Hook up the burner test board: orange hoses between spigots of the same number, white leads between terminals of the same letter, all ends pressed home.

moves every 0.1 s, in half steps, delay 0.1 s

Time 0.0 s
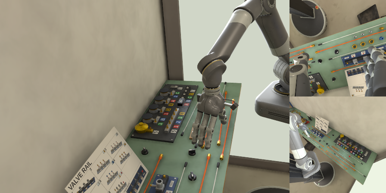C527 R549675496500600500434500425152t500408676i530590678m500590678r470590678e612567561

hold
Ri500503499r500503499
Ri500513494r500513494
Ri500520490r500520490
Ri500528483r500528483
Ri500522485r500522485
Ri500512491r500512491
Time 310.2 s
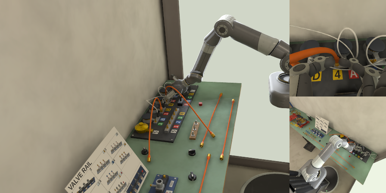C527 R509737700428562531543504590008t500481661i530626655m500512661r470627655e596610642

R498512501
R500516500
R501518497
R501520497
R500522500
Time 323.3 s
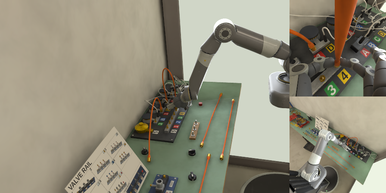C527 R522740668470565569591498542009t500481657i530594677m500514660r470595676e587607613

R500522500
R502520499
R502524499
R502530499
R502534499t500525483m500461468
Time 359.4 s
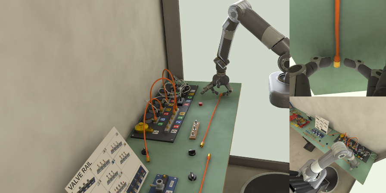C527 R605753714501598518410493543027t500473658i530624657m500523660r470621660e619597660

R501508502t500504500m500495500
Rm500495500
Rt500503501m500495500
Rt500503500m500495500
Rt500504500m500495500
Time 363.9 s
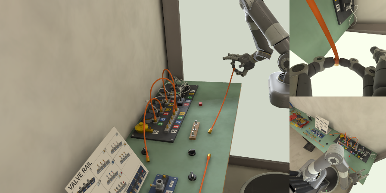C527 R633708730445557561471418550009t500480659i530595676m500513661r470603673e639581656

R484456516469514540500
R470462513468516539500
R457474508464518536500
R446488503465520534500
R440500497464522532500
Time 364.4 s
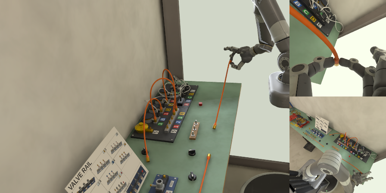C527 R625698733434552554510435575009t500480659i530595676m500513661r470603673e648575654

R437502497461522529500
R433502495458520524500
R426504495456516520500e485496486
R413506494451510514500e479500487
R401506493450504508500
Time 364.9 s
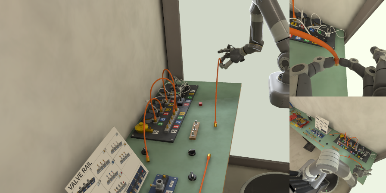C527 R606699732430556545536473589009t500480659i530595676m500513661r470603673e645575652

R391506492462502501500
R385510491478500500500
R380514487
R381518489
R386522488500502500500e441526494
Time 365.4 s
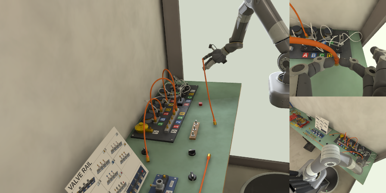C527 R574703729430564531537497593009t500480659i530595676m500513661r470603673e635579651

R384528487e436532495
R384532487e438538498
R386534488e440544497
R392542494e438552501
R398552497e440562507
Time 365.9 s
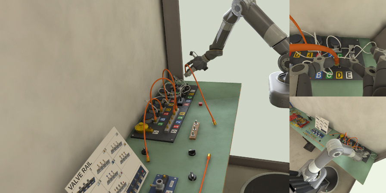C527 R541711726430564531538497593009t500480659i530595676m500513661r470603673e617591651

R416564504e444570514
R436570512e451574517
R457564515e461566517
R470558513t500529479m500459463r500505497e471558515
R482546510e481544511
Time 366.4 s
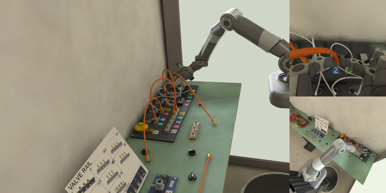C527 R522729728430564531538497593009t500480659i530595676m500513661r470603673e605609655

R495534506e488530508
R501516504e493516505
R501506502
hold
hold
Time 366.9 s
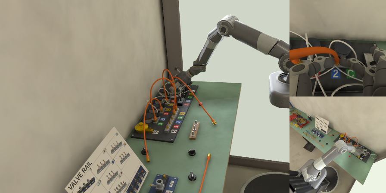C527 R520735729430564531538496592009t500481659i530595676m500513662r470608670e603614656

hold
hold
Ri500514493m500458463r500510493
Ri500524486r500511491
Ri500524484r500511491
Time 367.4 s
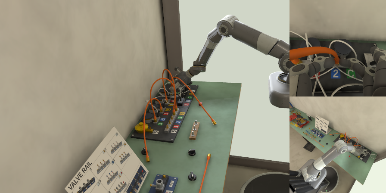C527 R520735729430564531538496592009t500481659i530602673m500513662r470612668e603613656

Ri500519485r500510492
Rm500458462
Ri500506495r500509492
Rr500507494
hold
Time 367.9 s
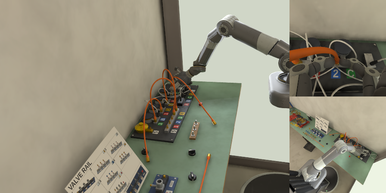C527 R520735729430564531538496592009t500481659i530626655m500513662r470622660e603614656

hold
R492502510500514500500
R486508519500526500500
R483514514505528497500
R488518511511526495500
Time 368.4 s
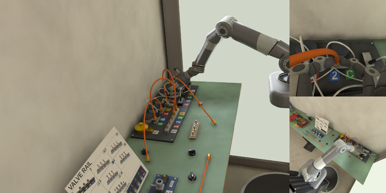C527 R519736732434564540549496587009t500481659i530626655m500513662r470625657e598616651

R492522503508518497500
R497522499
R501520502
R504518502498500501500
R513516501495490503500
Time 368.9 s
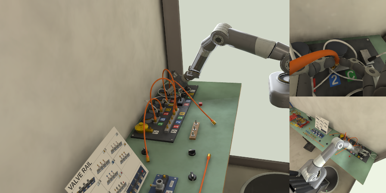C527 R517741733440564549557491582009t500481659i530626655m500513662r470625657e592622645

R522512504492478506500
R527508504492474506500e551494572
R526506499495474506500e542498554
R519504489498476504500e531498539
R519504489497482502500e527496530
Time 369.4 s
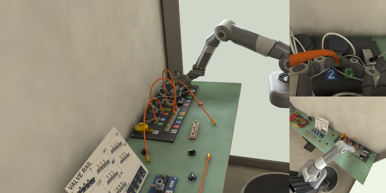C527 R521742732431564534540495591009t500481659i530627655m500513662r470625657e602619658

R519504489497484502500
R518506488498484504500
R518506490498484504500
R516506492497486502500
R514506495497492502500
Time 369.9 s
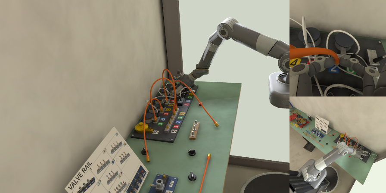C527 R525742729427564524527495596009t500481659i530627655m500513662r470624657e606618662

R509504499
R503494501495502503500
R498480504493508505500
R492470503492514506500
R485466503492516506500
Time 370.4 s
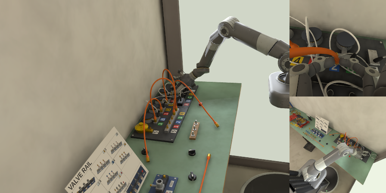C527 R525740729427564524529498596009t500481659i530627655m500513662r470624657e607616662

R478474500500514500500
R477486499507510495500
R486494497
hold
R501498502
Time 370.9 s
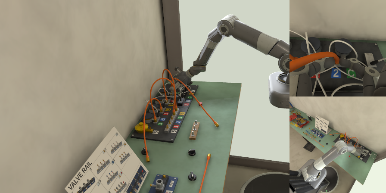C527 R520735729430564531538497593009t500481659i530627655m500513662r470625657e604613657

R499500498500500500500
hold
hold
hold
hold
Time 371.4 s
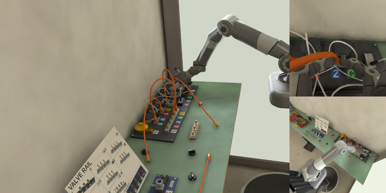C527 R520735729430564531538497593009t500481659i530627655m500513662r470625657e604613657

hold
R502484499497502499500
R503468498496504498500
R505454497496506498500
R507448495493506497500e518458488
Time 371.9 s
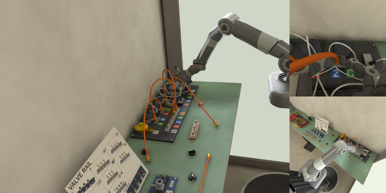C527 R521731729431565531540498592009t500481659i530627655m500513662r470625657e606608656

R506454498493504497500e518464490
R504468499496504498500e517474496
R502484499
R500494500
hold
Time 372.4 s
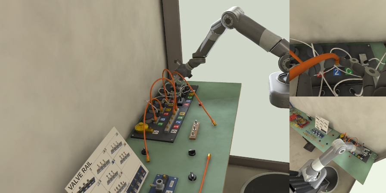C527 R522722728433567532543500590009t500481659i530627655m500513662r470625657e609602654

hold
hold
Rr500498502
Rr500489509
Rr500480515
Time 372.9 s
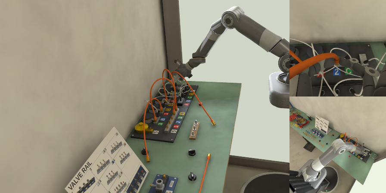C527 R522722728433567532543500590009t500481659i530627655m500513662r470624658e609602654

Rr500485511
Rr500475514
Rr500474513
Rr500474511
Rr500473509
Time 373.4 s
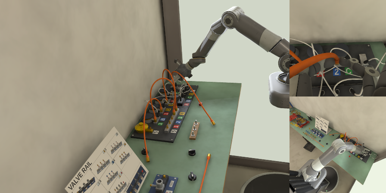C527 R522722728433567532543500590009t500481659i530627655m500513662r470590679e609602654

Rr500477506
Rr500481504
Rr500486501
hold
R497502499
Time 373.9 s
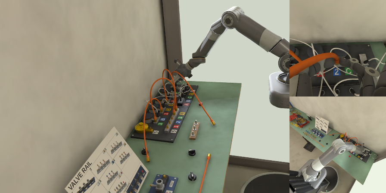C527 R522722728433567532543500590009t500481659i530627655m500513662r470559687e609602654

R483516500
R468530500
R476524500
hold
hold
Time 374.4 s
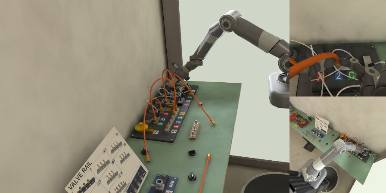C527 R517726728433567532543500590009t500481659i530627655m500513662r470557686e607607655

R502498499498500501500
hold
R500500500
hold
hold
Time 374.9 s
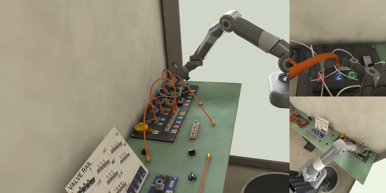C527 R517726728433567531543501590009t500481659i530627655m500513662r470557686e607607655

Rr500501497
Rr500493499
Rr500489499
Rr500486499
Rr500488498
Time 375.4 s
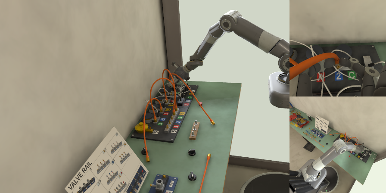C527 R517726728433567531543501590009t500481659i530627655m500513662r470552685e607607656

Rr500489498
Rr500490497
Rr500492497
hold
hold
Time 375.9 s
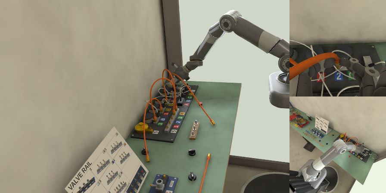C527 R517726728433567531543501590009t500481659i530627655m500513662r470536681e607607655

R477512499491514501500
R457524498486526505500
R460532501483526507500
R475530505486524507500e487532509
R492526510492516506500e487526502
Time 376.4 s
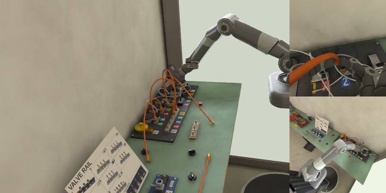C527 R510732729436568535557512581009t500481659i530627655m500513662r470535680e603614656

R496526501497508502500e484522494
R499520498e488514493
R504514499e493510497
R512506504498502501500e500502500
R519502504497504502500e505494504
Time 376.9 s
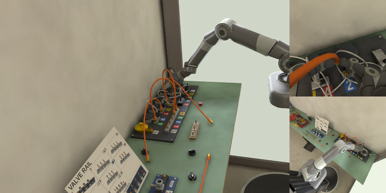C527 R510737730437568538562515577009t500481659i530627655m500513662r470535680e600618655

R519498504498504504500e508490504
R521498505497504502500e509492506
R522498504e509492506
R524500503e507490503
R523502501500502500500e502494499
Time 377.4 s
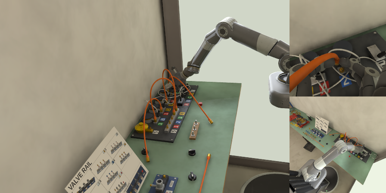C527 R515737731436567538564518575009t500481659i530627655m500513662r470534680e602615656

R519500499500504500500
R518502495
R515502494r500495497
R509502496r500496497
Rr500498498
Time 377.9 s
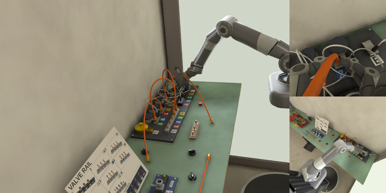C527 R520737730437567539565518574009t500481659i530627655m500513662r470531679e602614655

hold
hold
hold
hold
hold
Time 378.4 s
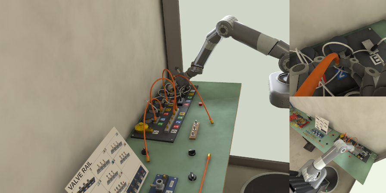C527 R520737730437567539565518574009t500481659i530627655m500513662r470530677e602614655

R499502498505500494500
R497504495511500488500
R494504495513500487500
R495502496514500488500
R497504499510500490500
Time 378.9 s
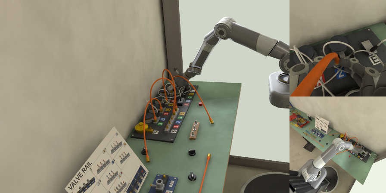C527 R520738730442568545566507575009t500481659i530627655m500513662r470530677e595615646

R498508497507500493500
R499510498507502495500
R499508498505502497500
R502504499
R502504499
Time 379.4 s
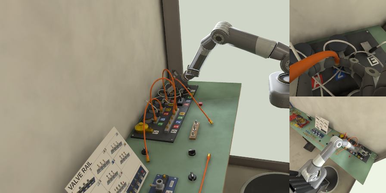C527 R519740729446568549566498575009t500481659i530627655m500513662r470530677e591618641

hold
hold
hold
hold
hold
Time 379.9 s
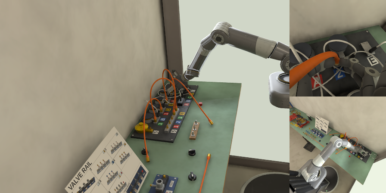C527 R519740729446568549566499575009t500481659i530627655m500513662r470530677e591618641

hold
hold
R502510499
R502516499
R502522499
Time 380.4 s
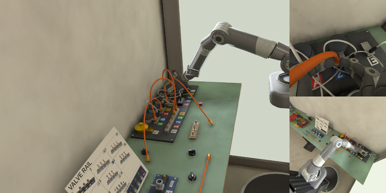C527 R519740729445568549566499575009t500481659i530627655m500513662r470530677e591619641

R502526499
R502524499
R502528499r500500501
R502536499
R502540499r500499502
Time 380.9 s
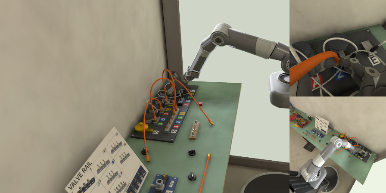C527 R519742729445567549566499575009t500481659i530627655m500513662r470531678e590621641

R502546499
R502548499
R502550499r500498502
hold
hold
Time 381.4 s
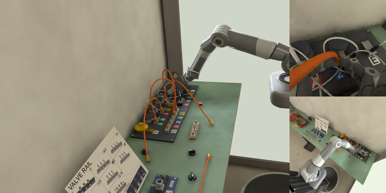C527 R519743729446567550566497575009t500481659i530627655m500513662r470531678e589622640

hold
hold
R503534501
R500520500
R500508500
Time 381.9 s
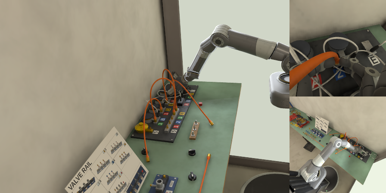C527 R519743729446568550566496575009t500481659i530627655m500513662r470530678e590621640

R500496500e502494503
R500496500e501496502
Re503496505
Rr500501498
Rr500502498
